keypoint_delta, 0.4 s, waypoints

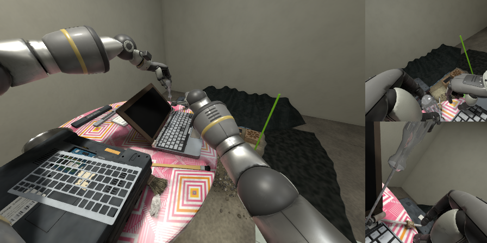R 19 319 542, -12 90 41, 4 -41 91, 7, tips 13 25 105, 13 53 106, 6 37 62, -8 34 55, -18 33 50. L -64 200 520, 35 93 -7, -54 14 -83, 7, tips 14 -25 104, 13 -51 105, 5 -38 52, -9 -36 47, -18 -35 43. Camera 386, 0 61 79, 100 0 0

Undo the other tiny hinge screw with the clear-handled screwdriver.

R500500500500499504500502496t500501500i500500500m500500500l500500500 L508499509486501492487503471t500482494i503517493m500500500r500501500l501501501
